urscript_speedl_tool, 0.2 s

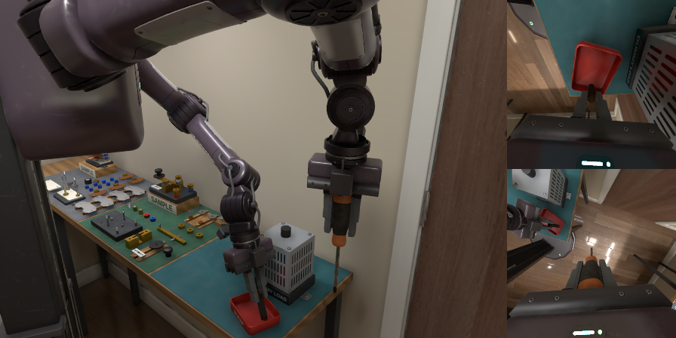R 143 316 552, 0 100 0, 94 0 -35, 29. L 5 572 691, 21 94 -27, 79 0 61, 15. Base. Camera 647, 0 36 93, 100 1 0

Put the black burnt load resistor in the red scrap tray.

speedl(in_tool([0.000, 0.000, 0.000, 0.00, 0.00, 0.00]), a=5) # right
rq_move(254) # right
speedl(in_tool([0.022, 0.001, 0.057, 0.00, 0.00, 0.00]), a=5) # left
rq_move(226) # left
set_base([0.000, 0.000, 0.00])
